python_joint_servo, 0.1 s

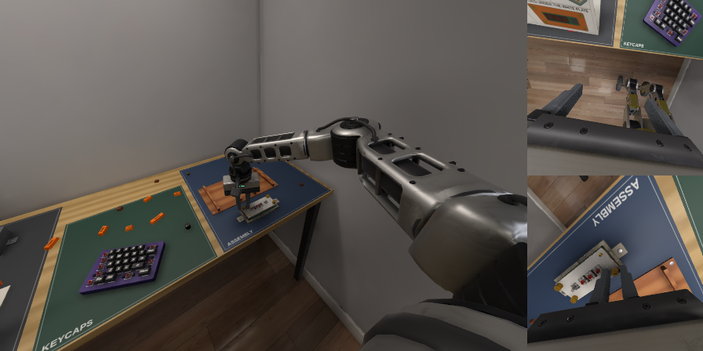R joints 88 31 -106 72 -87 73 -121, 535 -191 858, 0 0 -100, 31 95 0, 19. L joints 0 115 16 129 -61 87 -139, 296 313 1080, 0 0 -100, 0 -100 0, 110. Torso joints 411. Base. Head -29 36. Camera 117 -42 1301, 71 -39 -58, -48 -88 0
right.servo_j([1.529, 0.537, -1.844, 1.262, -1.514, 1.282, -2.107])
right.gripper.move(0.019)
left.servo_j([0.006, 2.001, 0.287, 2.244, -1.057, 1.516, -2.419])
left.gripper.move(0.110)
torso.move(0.411)
base.move(0.000, 0.000, 0.000)
head.move(-0.499, 0.621)

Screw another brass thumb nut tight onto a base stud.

right.servo_j([1.532, 0.539, -1.842, 1.265, -1.514, 1.285, -2.515])
left.servo_j([0.007, 2.003, 0.289, 2.242, -1.055, 1.518, -2.420])
head.move(-0.498, 0.621)
